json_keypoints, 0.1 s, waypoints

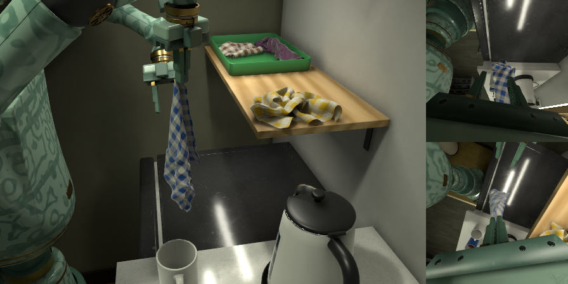R 437 -16 426, -4 9 -99, 85 53 1, 2. L 412 142 288, -3 -57 -82, 97 -22 11, 45. Base. Camera 348 -768 679, 18 86 -48, 98 -21 -1
{"right": {"points": [442.5, -26.6, 545.4, 427.9, -21.3, 425.9, 446.5, -9.8, 426.1]}, "left": {"points": [416.0, 210.7, 386.7, 443.7, 135.3, 291.8, 380.6, 149.5, 284.5]}, "base": [0.0, 0.0, 0.000]}

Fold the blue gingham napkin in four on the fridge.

{"right": {"points": [442.7, -24.8, 547.2, 427.2, -22.1, 427.6, 447.2, -7.8, 427.8]}, "left": {"points": [416.7, 211.7, 383.1, 444.6, 135.3, 289.1, 381.1, 147.9, 282.5]}, "base": [0.2, 0.0, 0.000]}
